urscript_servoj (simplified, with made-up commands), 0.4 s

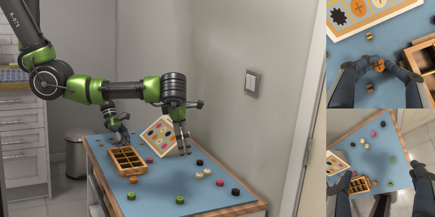R joints 12 19 78 56 -93 79, 628 -204 249, 25 23 -94, 0 -97 -24, 126, tips 0 -75 146, 12 74 147, -12 74 147. L joints 13 -10 77 44 -63 38, 448 227 33, 49 7 -87, -13 -98 -16, 15, tips 0 16 143, 12 -11 143, -12 -21 146. Torso joints 842. Base. Camera 441 -1228 683, 11 94 -31, 99 -10 5
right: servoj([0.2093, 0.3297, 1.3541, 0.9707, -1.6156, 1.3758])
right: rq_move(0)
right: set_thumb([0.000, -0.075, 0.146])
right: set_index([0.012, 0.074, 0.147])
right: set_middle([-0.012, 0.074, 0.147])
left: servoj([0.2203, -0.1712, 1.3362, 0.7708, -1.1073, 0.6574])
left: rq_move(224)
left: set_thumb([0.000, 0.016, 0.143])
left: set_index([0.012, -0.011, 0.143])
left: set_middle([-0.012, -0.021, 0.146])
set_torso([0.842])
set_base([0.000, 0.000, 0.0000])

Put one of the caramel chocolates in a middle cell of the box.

right: servoj([0.2095, 0.3292, 1.3551, 0.9708, -1.6159, 1.3759])
left: servoj([0.1355, -0.2216, 1.4931, 0.7516, -1.1593, 0.8215])
left: rq_move(255)
left: set_thumb([0.000, 0.010, 0.142])
left: set_index([0.012, -0.010, 0.144])
left: set_middle([-0.012, -0.009, 0.143])
set_base([0.000, 0.000, 0.0001])
